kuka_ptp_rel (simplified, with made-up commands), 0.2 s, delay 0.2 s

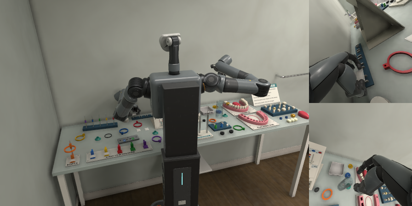R joints -41 76 47 140 65 -75 49, 419 -431 1182, 0 1 -100, 95 -32 0, 17, tips 17 23 124, 26 69 125, 6 44 75, -13 40 67. L joints 23 27 -6 79 64 -83 -64, 582 254 889, 0 -2 -100, -30 95 -2, 18, tips 17 -22 108, 26 -69 109, 6 -45 66, -13 -42 58. Torso joints 768. Base. Camera -1190 234 1754, 91 -8 -40, -11 -99 -4

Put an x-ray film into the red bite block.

R: GRIP(16.4)
L: PTP_REL {A1 0.05, A2 0.12, A3 0.12, A4 0.44, A5 0.07, A6 -0.34, A7 0.37}
L: GRIP(13.8)
